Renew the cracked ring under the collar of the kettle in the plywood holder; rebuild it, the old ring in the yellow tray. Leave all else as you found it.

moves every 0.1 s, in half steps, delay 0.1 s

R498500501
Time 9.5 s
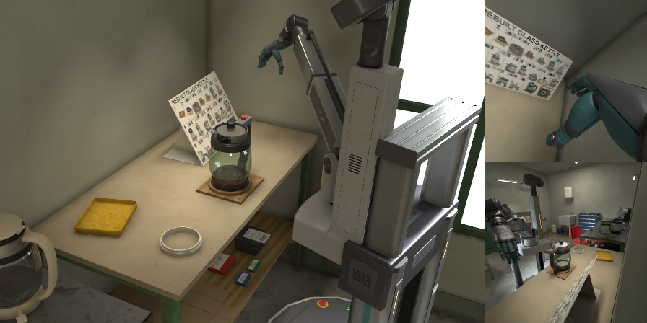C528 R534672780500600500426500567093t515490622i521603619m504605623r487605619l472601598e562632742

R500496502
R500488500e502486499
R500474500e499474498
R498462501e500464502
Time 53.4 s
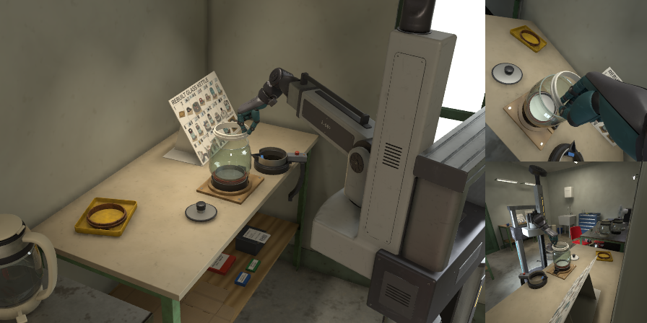C528 R510699681500600500402500520000t515542621i524559622m506554623r492528564l483531557e549650656

R498500500
R498500500
hold
hold
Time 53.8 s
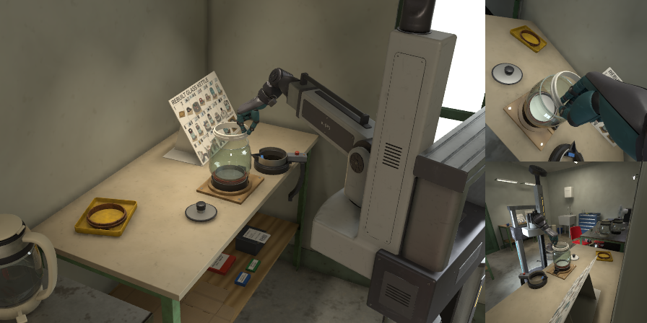C528 R509699680500600500402500520000t515542621i524559622m506554623r492528564l483531557e548650656

R497504493501500496500
R497506485500500492500
R496506483498500489500
R497508485498500491500
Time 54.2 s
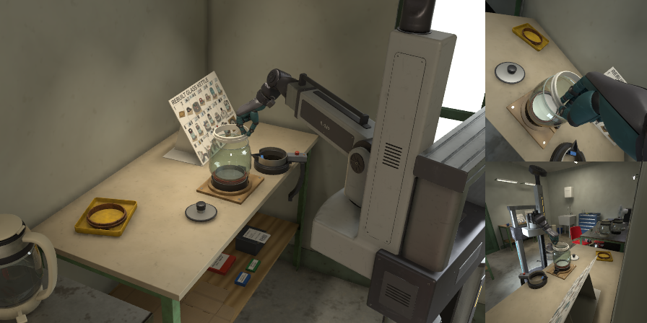C528 R509700678504600500402504520000t515542621i524559622m506554623r492528564l483531557e547650654

R498512491499500496500
R497516497
R493516503
R492516506500500502500
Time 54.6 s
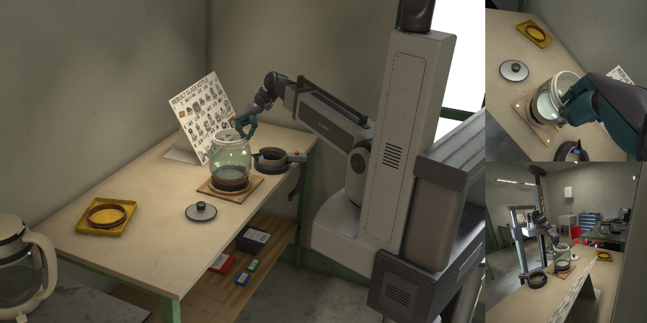C528 R509702676508600499402508520000t515542621i524559622m506554623r492528564l483531557e545651653

R497518503503500507500
R502518500507500514500
R504516499507500514500
R502512500504500509500
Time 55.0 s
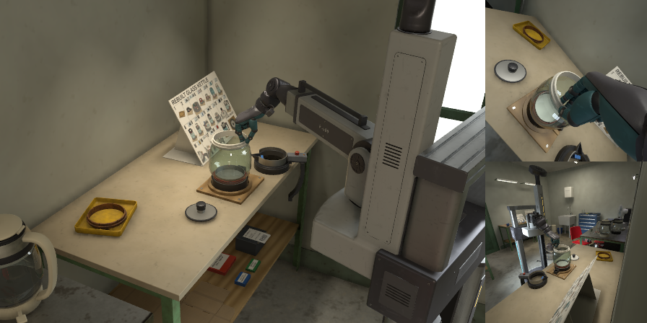C528 R508706676501600502402500520000t515542621i523559622m506554623r492528564l483531557e547656652

R500506502
hold
R500504502
hold
Rt499510496i499497499m499492496
R500502502t500503499i500499500m500497499
Rt500499500i501500500m500501500r500501500l501500500
Ri501500500r500500501l500500501
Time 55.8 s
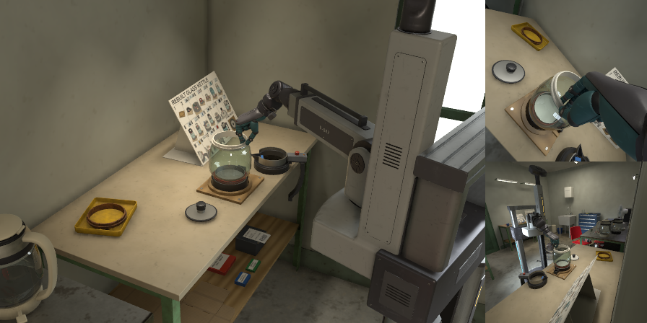C528 R509707676498600504402497520001t515541621i524560622m506555623r492528564l483531557e549658650

Rt500499500i500501500r500499500l499500500
Rt500499500m500501500r500500499l500500499
Rt500497500i499503501m500503500r500500499l501500500
Rt500491500i499507500m500509499r500500503l500500502
Rt500487500i500507500m500510499r500501506l501499506
Rt500490501i500504500m500507500l500501510
